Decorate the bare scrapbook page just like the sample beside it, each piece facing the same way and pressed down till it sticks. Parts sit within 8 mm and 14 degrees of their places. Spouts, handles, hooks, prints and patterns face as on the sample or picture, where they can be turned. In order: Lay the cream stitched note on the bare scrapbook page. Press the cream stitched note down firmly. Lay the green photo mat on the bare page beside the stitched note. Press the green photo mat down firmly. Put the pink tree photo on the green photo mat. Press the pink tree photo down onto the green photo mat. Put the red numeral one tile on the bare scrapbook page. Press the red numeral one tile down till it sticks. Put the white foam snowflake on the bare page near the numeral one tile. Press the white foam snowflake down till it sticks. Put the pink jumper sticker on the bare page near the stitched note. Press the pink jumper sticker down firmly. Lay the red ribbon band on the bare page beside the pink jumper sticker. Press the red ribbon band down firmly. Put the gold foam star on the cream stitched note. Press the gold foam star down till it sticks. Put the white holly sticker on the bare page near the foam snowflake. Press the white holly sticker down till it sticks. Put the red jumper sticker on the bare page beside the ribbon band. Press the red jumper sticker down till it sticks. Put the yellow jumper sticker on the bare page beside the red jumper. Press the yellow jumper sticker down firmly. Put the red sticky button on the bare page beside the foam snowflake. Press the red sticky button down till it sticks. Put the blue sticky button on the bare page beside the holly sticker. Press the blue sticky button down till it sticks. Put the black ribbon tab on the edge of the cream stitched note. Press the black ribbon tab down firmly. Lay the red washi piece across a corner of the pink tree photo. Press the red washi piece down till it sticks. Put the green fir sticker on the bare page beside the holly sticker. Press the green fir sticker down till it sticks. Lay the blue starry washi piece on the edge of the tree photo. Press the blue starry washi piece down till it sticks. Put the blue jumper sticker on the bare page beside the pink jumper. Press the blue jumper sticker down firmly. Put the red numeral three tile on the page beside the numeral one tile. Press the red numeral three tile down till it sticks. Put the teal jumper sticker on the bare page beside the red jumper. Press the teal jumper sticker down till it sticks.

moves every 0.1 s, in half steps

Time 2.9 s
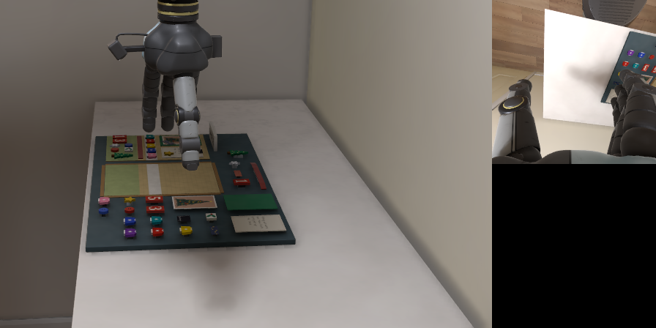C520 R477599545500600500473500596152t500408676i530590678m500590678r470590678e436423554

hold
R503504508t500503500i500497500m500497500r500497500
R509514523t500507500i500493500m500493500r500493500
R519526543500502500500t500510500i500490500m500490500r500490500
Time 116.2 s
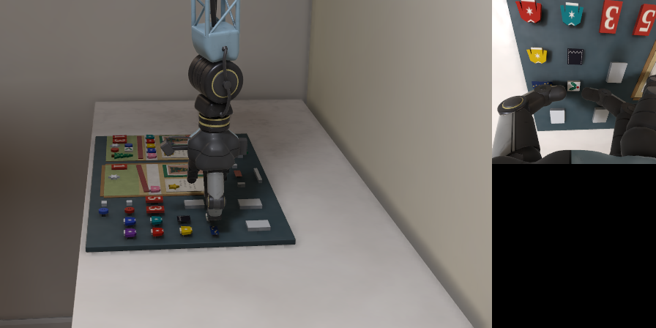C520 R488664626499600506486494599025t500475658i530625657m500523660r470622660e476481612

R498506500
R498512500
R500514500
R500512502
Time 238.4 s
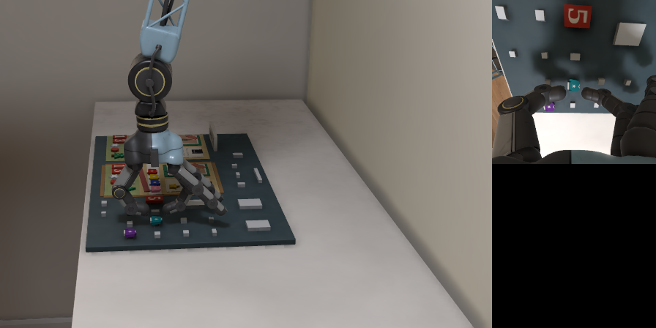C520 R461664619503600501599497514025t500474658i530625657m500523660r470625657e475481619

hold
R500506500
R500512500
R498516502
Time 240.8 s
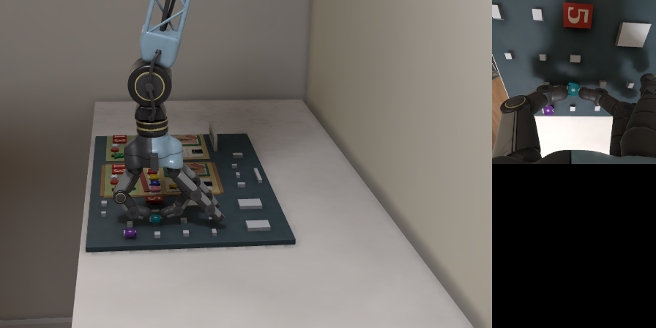C520 R461666620503600501599497514016t500478658i530618662m500518660r470620661e476483620

R496478516r500501499
R493480541
R491486569498500500500
R489492591
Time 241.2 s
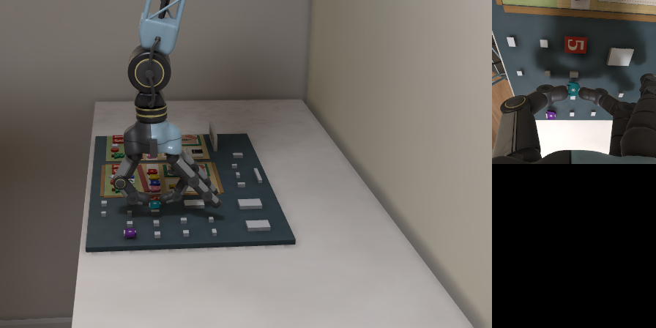C520 R459662631503600500599497514016t500478658i530618662m500518660r470618663e474479629

R485498603
R485500603
R487500603
R487500605
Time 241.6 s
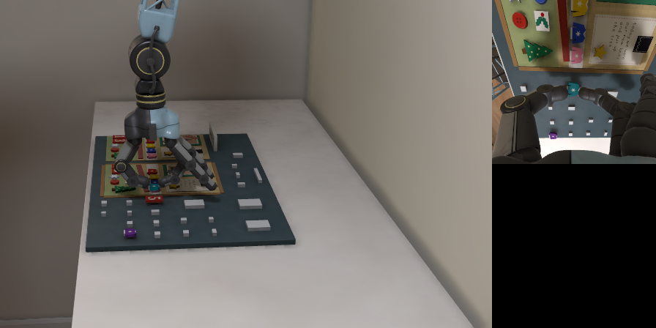C520 R457662654503600500599497514016t500478658i530618662m500518660r470618663e467478651

R485500605
R485500603
R485500603
R487500603
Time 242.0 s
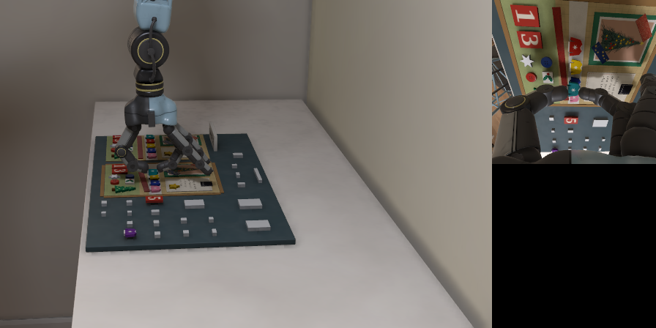C520 R454662674503600500599497514016t500478658i530618662m500518660r470618663e456478672

R487500603
R486504597
R487508587500498500500
R492514562
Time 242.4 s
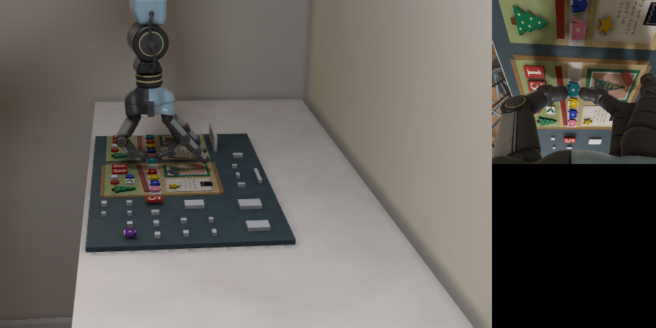C520 R451664697503600500599497514016t500478658i530618662m500518660r470618663e443479689

R498518536
R500514514
hold
hold
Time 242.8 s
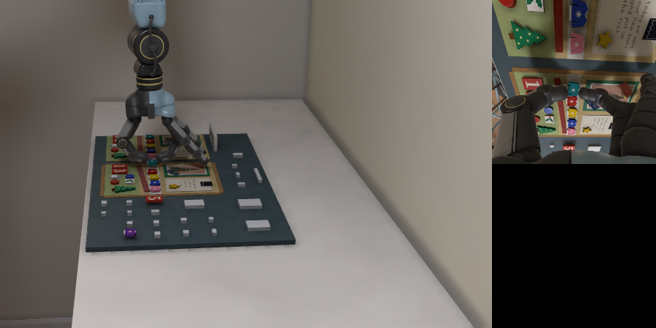C520 R450666700503600500599497514016t500478658i530618662m500518660r470618663e439482693

hold
R500506500
R502510500
R502512500t500501499
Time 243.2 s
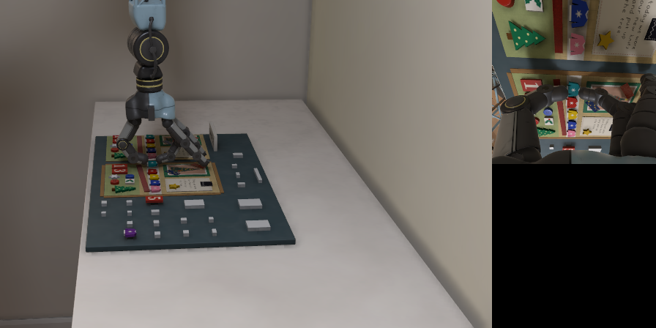C520 R451667700503600500599497515016t500478658i530618662m500518660r470618663e440483693

R502510500m500499500r500502498
R500506498t500501500r500501499
Rt500499500m500501500r500501500
R500500500
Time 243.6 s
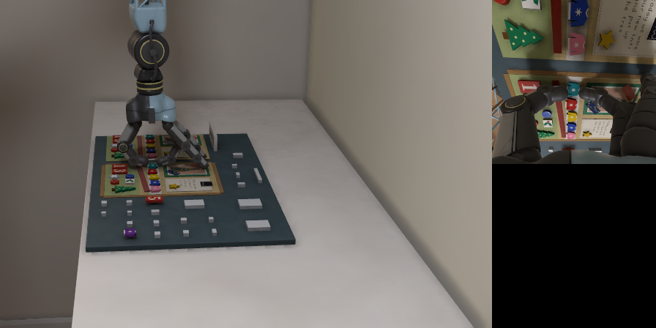C520 R451669700503600500599497515016t500478658i530618662m500518661r470617664e440485693

Rt500498500
Rt500497500i500503498m500504500r500504497
Rt500498500i500505496r500505496
Ri500505496r500505496
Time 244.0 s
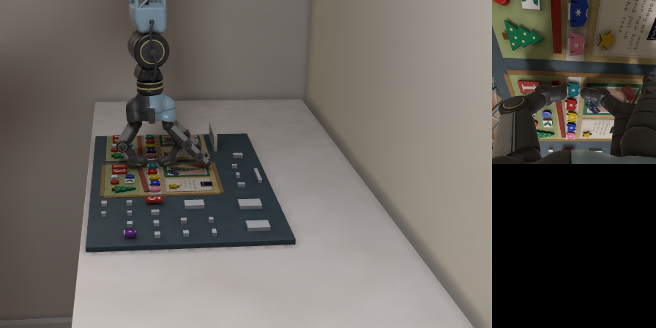C520 R451669700503600500599497515022t500476658i530621660m500521660r470621660e440485693

hold
Ri500502498r500503497
hold
Ri500501499
Rr500504497
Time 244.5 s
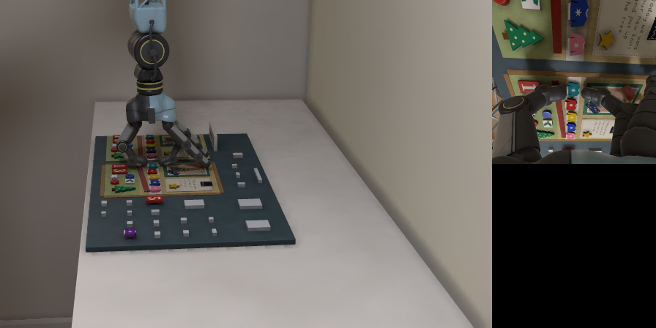C520 R451669700503600500599497515023t500475658i530624657m500522660r470622660e440485693

hold
R500494500r500502498
R500490500t500502500m500498500
R498492498502500498500t500505500m500494500
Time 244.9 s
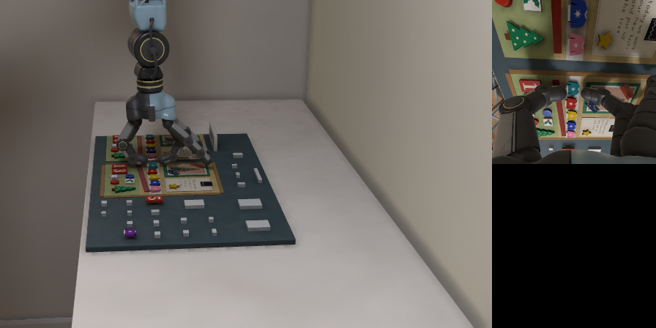C520 R451667700504600500599496515022t500476658i530625657m500521660r470625657e440484693

R498496498501500494500
R498496498501500494500t500504500m500494500
R496496501501500494500t500503500m500494499
Rt500503500m500494500
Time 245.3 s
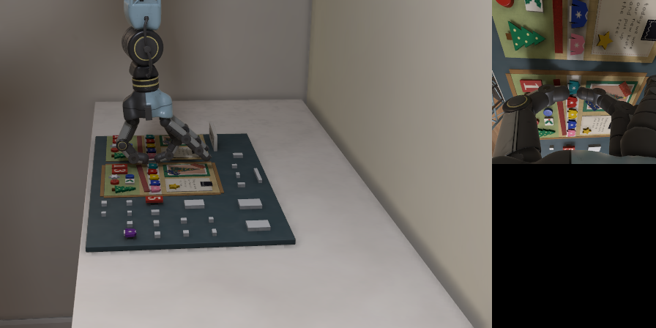C520 R450667700508600501599492514010t500481658i530625657m500514660r470624657e439483694

R500502498t500504500m500495500
Rt500504500m500495500
R500502500t500504500m500495500
R500502500t500505500
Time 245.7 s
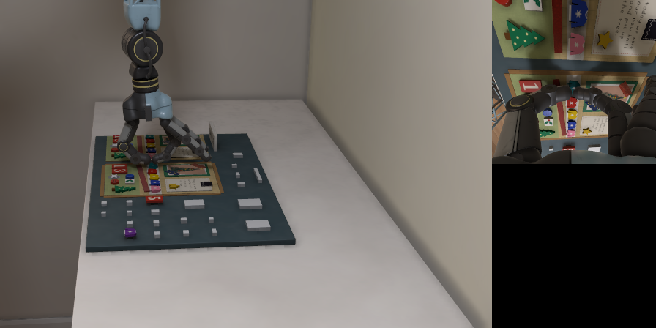C520 R450667700508600501599492514000t500485658i530625657m500508660r470624657e439483694

Rt500505500
R500502500t500505500
R500504500t500501499i500499501m500498499
R498510500i500498502r500498502
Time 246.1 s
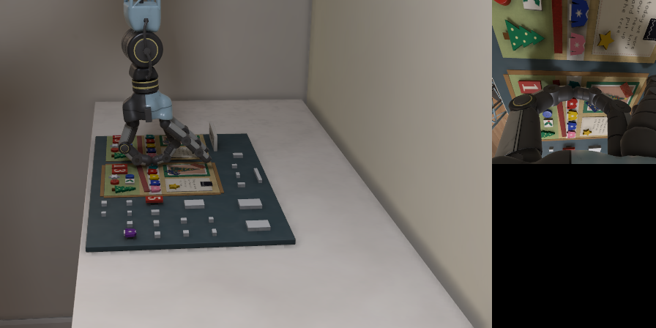C520 R450668700508600501599492514000t500488659i530624657m500508661r470624657e439484694

R498514500i500497503r500497502
R498520500r500497503
R498526498i500497502
R500526498i500499501r500499501
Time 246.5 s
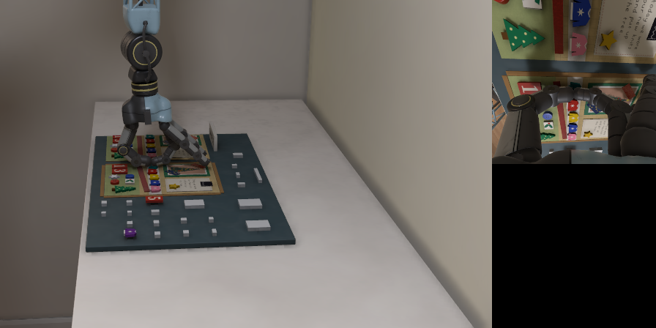C520 R450669700508600501599492514000t500488655i530621660m500508658r470622660e439485694

Ri500499501r500500499
Rt500500503
Ri500501499
R500520500r500505496
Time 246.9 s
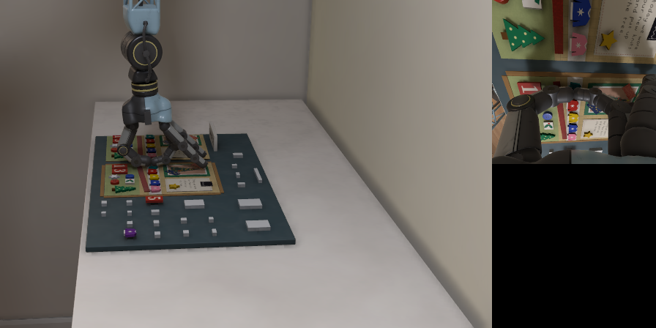C520 R450669700508600501599492514000t500488655i530621660m500508658r470617663e439485694

R500508500t500499503m500500502r500505496
R502490498t500497503i500502498m500503502r500505496
R502468498t500493503i500503498m500509502r500504496
R503446494t500490502m500512500r500503497
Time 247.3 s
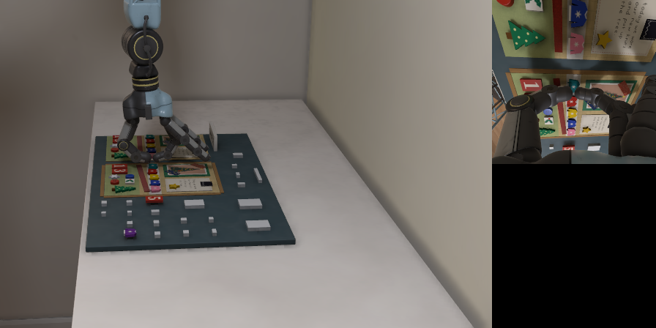C520 R450665700508600501599492514005t500484658i530625657m500513660r470622660e439482694

R505428476t500488501m500513500r500503497
R513420459t500487502m500513500r500505496
R520430438500500502500t500487501m500512501
R524444420500500504500t500488500m500512501r500503497
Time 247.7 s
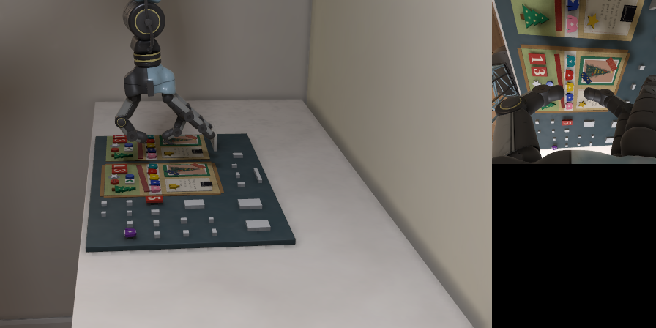C520 R453649689508600501599492515035t500470659i530624658m500528660r470625657e442466686

R525456410500500504500t500488504m500511505
R528462407500500504500t500488510m500512510
R528464407500500504500t500489513m500510513
R528464407t500489513m500510512
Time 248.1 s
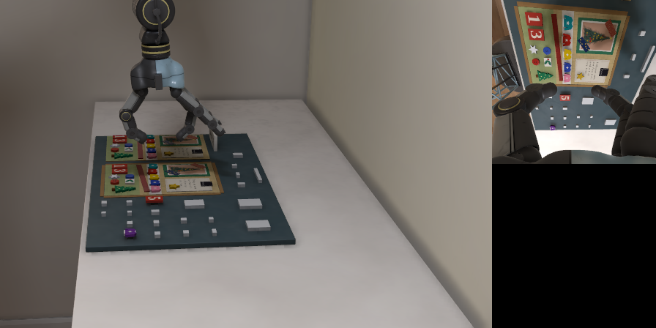C520 R459640669505600501599495515064t500456669i530624658m500543672r470625657e452457667

R528464407500500504500t500490508m500510508
R528466407t500490504m500511504
R528466407498502504500t500490501m500511501
R528466407t500489500m500511500
